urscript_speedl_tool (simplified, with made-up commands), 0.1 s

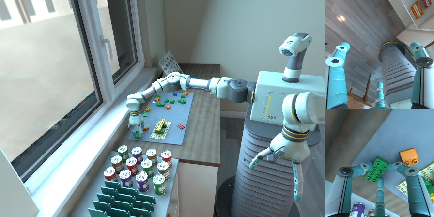R -216 811 1058, 0 100 0, 100 0 -2, 42, tips 0 -29 147, 24 16 147, -24 15 147. L 335 522 435, 0 100 0, -89 0 45, 142, tips 0 82 147, 71 -41 147, -71 -41 147. Base. Camera 841, -4 51 86, 100 7 0

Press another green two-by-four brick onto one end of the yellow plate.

right: speedl(in_tool([0.000, 0.000, 0.000, 0.00, 0.00, 0.00]), a=5)
right: rq_move(255)
right: set_thumb([0.000, 0.086, -0.044])
right: set_index([-0.090, -0.057, -0.062])
right: set_middle([0.094, -0.057, -0.061])
left: speedl(in_tool([0.000, 0.000, 0.000, 0.00, 0.00, 0.00]), a=5)
left: rq_move(0)
left: set_thumb([0.000, 0.000, 0.000])
left: set_index([0.000, 0.000, 0.000])
left: set_middle([0.000, 0.000, 0.000])
set_base([0.000, 0.000, 0.00])
